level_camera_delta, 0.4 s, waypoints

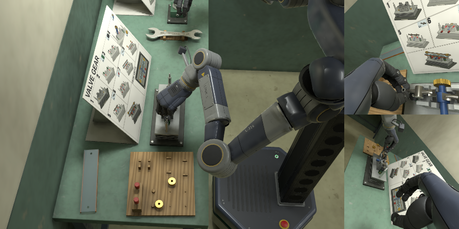R 46 994 1144, -13 96 -26, -41 -29 -86, 32, tips 15 24 124, 24 70 125, 6 70 125, -10 40 66, -21 39 59. L -20 1075 746, -6 100 0, 89 6 45, 0, tips 15 -38 124, 24 -53 125, 6 -53 124, -10 -43 56, -22 -41 51. Base. Camera 1217, 0 83 56, 100 0 0

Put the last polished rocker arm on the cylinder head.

R500500501t500500500i500500500m500500500r500500500l500500500 L500505500500502502500t502490497i498507498m500502499r500500500l500500500 B500500500
